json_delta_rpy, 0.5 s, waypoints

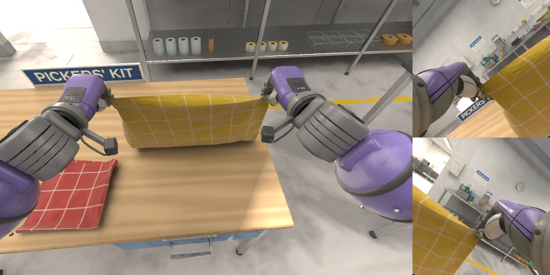R 490 -190 1069, 60 -1 -80, 80 -1 60, 0, tips 16 40 125, 22 50 126, 8 49 125, -13 47 122. L 497 198 1069, 61 7 -79, -79 8 -60, 0, tips 14 -46 125, 22 -52 126, 4 -47 125, -13 -47 122. Base. Head -5 52. Camera 124 -7 1383, 61 -5 -79, -9 -100 0

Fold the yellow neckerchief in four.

{"right": {"position": {"x": -44.9, "y": 0.6, "z": -56.0}, "rotation": {"roll": -0.2, "pitch": -3.1, "yaw": -0.4}, "thumb": {"thumb_x": 5.2, "thumb_y": 41.7, "thumb_z": -24.4}, "index": {"index_x": -4.9, "index_y": -26.7, "index_z": -14.0}, "middle": {"middle_x": -3.1, "middle_y": -10.9, "middle_z": -6.1}, "ring": {"ring_x": 0.0, "ring_y": 0.7, "ring_z": 0.0}}, "left": {"position": {"x": -45.4, "y": 1.0, "z": -55.9}, "rotation": {"roll": -1.5, "pitch": -2.9, "yaw": -1.1}, "grip": 0.01, "thumb": {"thumb_x": 6.0, "thumb_y": -41.2, "thumb_z": -23.7}, "index": {"index_x": -4.1, "index_y": 28.1, "index_z": -14.7}, "middle": {"middle_x": 1.0, "middle_y": 12.4, "middle_z": -7.4}, "ring": {"ring_x": 0.0, "ring_y": 0.1, "ring_z": 0.0}}, "base": {"forward": 0.0, "left": 0.1, "turn_left": 0.0}, "head": {"pan": -0.2, "tilt": -0.1}}
